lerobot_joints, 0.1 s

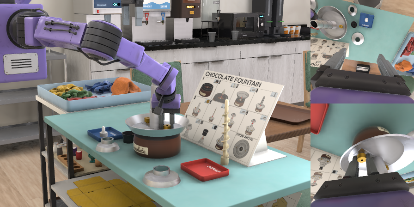R joints 88 77 68 105 -72 -51 -15, 497 -326 118, 27 33 -91, -78 63 0, 25. L joints 144 -10 35 60 19 -102 67, 535 -11 462, 0 0 -100, 0 100 0, 94. Torso joints 823. Base. Camera -311 -1543 537, 51 83 -23, 85 -53 0
{"right_j1.pos": 88.0, "right_j2.pos": 76.8, "right_j3.pos": 67.5, "right_j4.pos": 105.4, "right_j5.pos": -71.5, "right_j6.pos": -50.9, "right_j7.pos": -14.7, "right_grip.pos": 27, "left_j1.pos": 143.9, "left_j2.pos": -10.4, "left_j3.pos": 34.6, "left_j4.pos": 59.6, "left_j5.pos": 19.5, "left_j6.pos": -102.4, "left_j7.pos": 67.0, "left_grip.pos": 100, "t1.pos": 823.0, "forward.pos": 0.0, "left.pos": 0.0, "turn_left.pos": 0.0}

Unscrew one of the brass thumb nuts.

{"right_j1.pos": 86.2, "right_j2.pos": 70.7, "right_j3.pos": 70.1, "right_j4.pos": 93.8, "right_j5.pos": -50.2, "right_j6.pos": -64.3, "right_j7.pos": -51.1, "right_grip.pos": 18, "left_j1.pos": 143.8, "left_j2.pos": -10.5, "left_j3.pos": 34.6, "left_j4.pos": 59.5, "left_j5.pos": 19.5, "left_j6.pos": -102.5, "left_j7.pos": 67.0, "left_grip.pos": 100, "t1.pos": 823.1, "forward.pos": 0.0, "left.pos": 0.0, "turn_left.pos": 0.0}
